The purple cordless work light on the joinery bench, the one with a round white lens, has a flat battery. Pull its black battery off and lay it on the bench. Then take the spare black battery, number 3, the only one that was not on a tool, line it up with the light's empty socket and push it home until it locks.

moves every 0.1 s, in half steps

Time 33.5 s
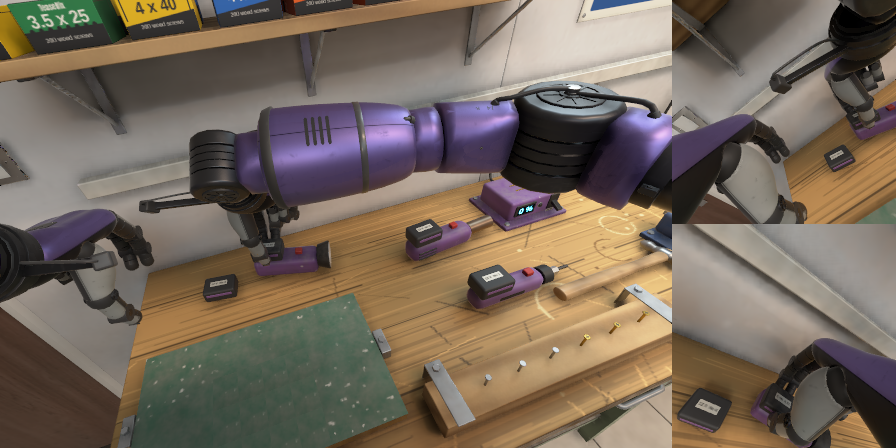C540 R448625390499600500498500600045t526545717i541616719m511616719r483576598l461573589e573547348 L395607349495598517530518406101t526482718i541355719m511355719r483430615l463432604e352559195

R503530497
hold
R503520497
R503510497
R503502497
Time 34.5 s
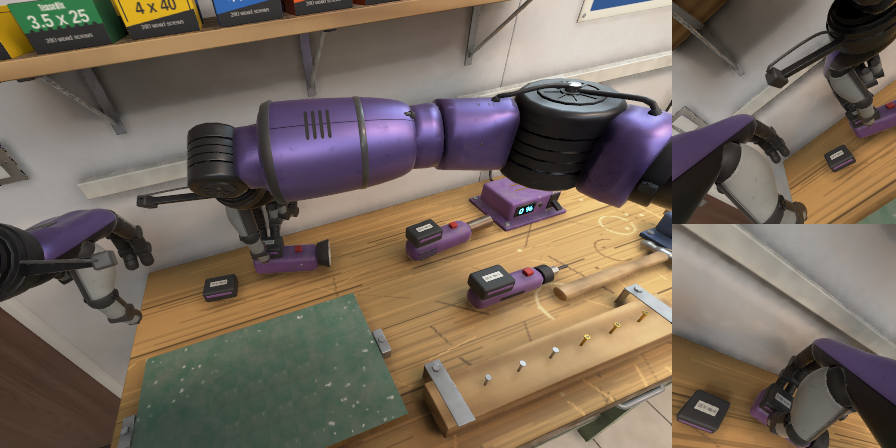C540 R448623391500600500498500600046t526544717i541616719m511617719r483576598l461573589e573547348 L395607349495598517530518406101t526482718i541355719m511355719r483430615l463432604e352559195

hold
R502496496
hold
hold
hold
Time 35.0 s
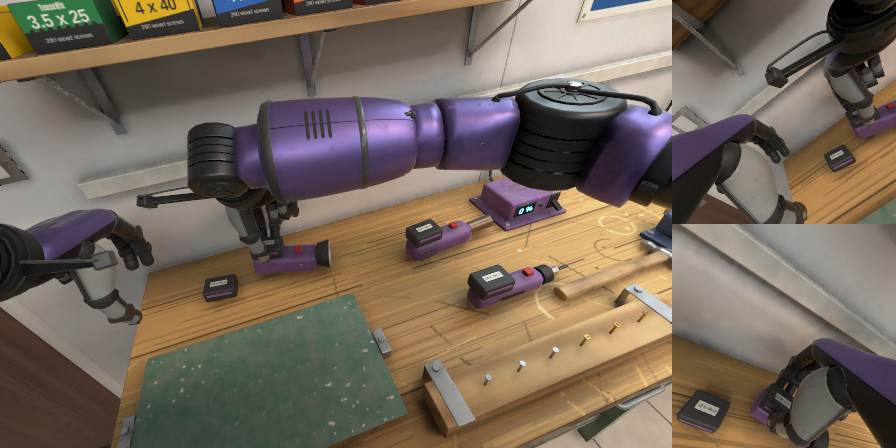C540 R448623390499600500498500600046t526544717i541616719m511617719r483576598l461573589e573547348 L395607349495598517530517406101t526482718i541355719m511355719r483430615l463432604e352559195

hold
R498504504
R498512510e479516487
R499510508
R501496502
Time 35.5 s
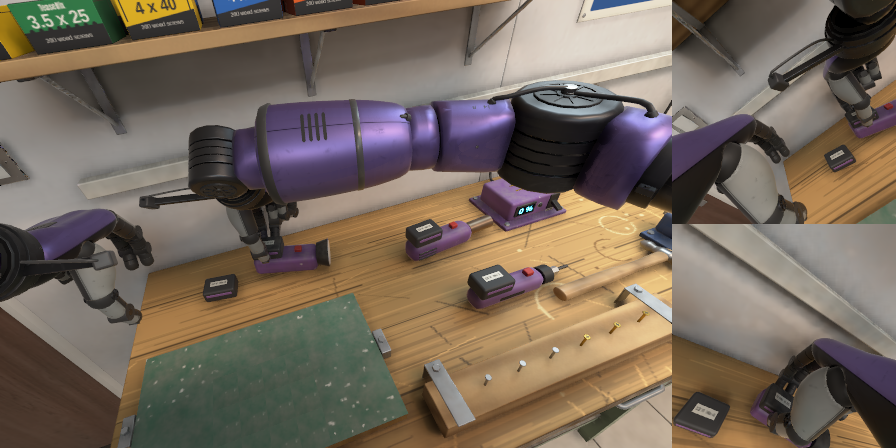C540 R448625392500600499498501600046t526544717i541616719m511616719r483576598l461573589e572547347 L395607349495598517530517406101t526482718i541355719m511355719r483430615l463432604e352559195

hold
hold
R500500497t502525494i499488497m500487496
R500498497t501509499i500496499m500496499
Rt500499500i500501500m500501500
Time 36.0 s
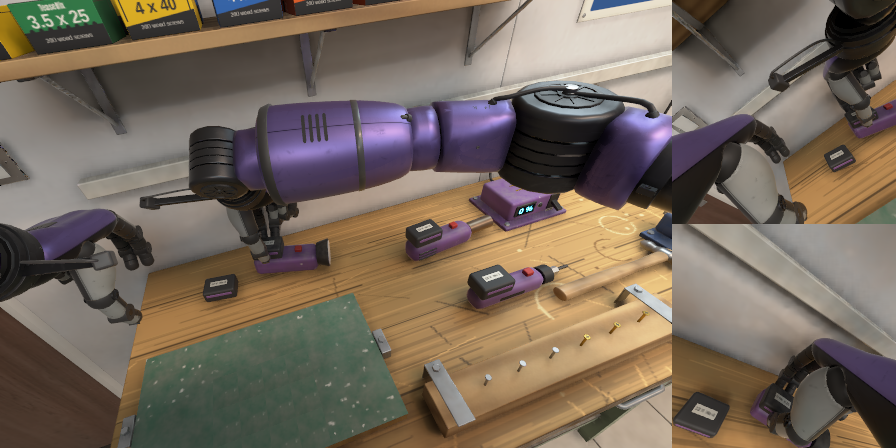C540 R448625392500600500498500600047t526543718i542616720m511617719r483576598l461573589e572547347 L395607349495598517530518406101t526482718i541355719m511355719r483430615l463432604e352559195

Rt500498500i500502500m500502500
Rt500497500i500503500m500503500
Rt500497500i500504500m500504500
Rt500489500i500513500m500513500r500496505l501497506
Rt500482500i500520500m500520500r500498506l501498505
